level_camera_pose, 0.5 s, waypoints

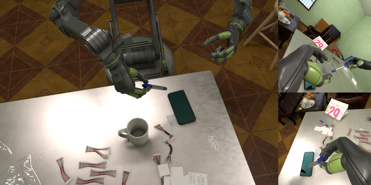R -6 713 451, 64 73 25, 4 30 -95, 8, tips 15 35 124, 24 58 125, 6 58 126, -10 43 56, -22 42 51. L 232 710 596, -94 12 -33, -33 2 95, 40, tips 15 -19 124, 23 -74 125, 6 -75 126, -10 -40 66, -21 -40 59. Camera 1689, -3 86 51, 100 4 0
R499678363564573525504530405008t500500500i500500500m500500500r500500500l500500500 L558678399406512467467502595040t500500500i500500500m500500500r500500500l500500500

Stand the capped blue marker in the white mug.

R492676349523597503515499401000t500510497i499495499m500495498r500499500l501499500 Li501499501
